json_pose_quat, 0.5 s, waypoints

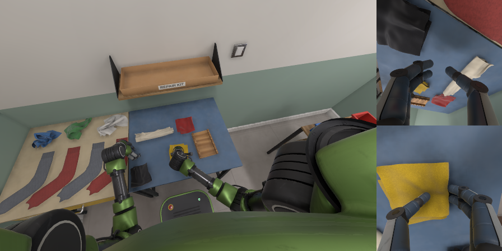R 388 -26 798, 3 -1 -100, -99 13 -3, 35, tips 0 -26 145, 12 25 147, -12 26 146. L 464 229 891, 8 -24 -97, 94 34 0, 24, tips 0 21 146, 12 -20 146, -12 -20 146. Base. Camera 98 -15 1690, 51 -12 -85, -23 -97 0
{"right": {"position": [0.388, -0.026, 0.798], "rotation": [0.010, -0.658, 0.753, -0.014], "gripper": 0.035, "thumb": [0.000, -0.026, 0.145], "index": [0.012, 0.025, 0.147], "middle": [-0.012, 0.026, 0.146]}, "left": {"position": [0.464, 0.229, 0.891], "rotation": [0.102, 0.571, 0.811, -0.075], "gripper": 0.024, "thumb": [0.000, 0.021, 0.146], "index": [0.012, -0.020, 0.146], "middle": [-0.012, -0.020, 0.146]}, "base": [0.000, 0.000, 0.000]}

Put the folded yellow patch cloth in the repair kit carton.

{"right": {"position": [0.396, -0.027, 0.797], "gripper": 0.020, "thumb": [0.000, -0.019, 0.145], "index": [0.012, 0.016, 0.147], "middle": [-0.012, 0.017, 0.146]}, "left": {"thumb": [0.000, 0.022, 0.146]}}
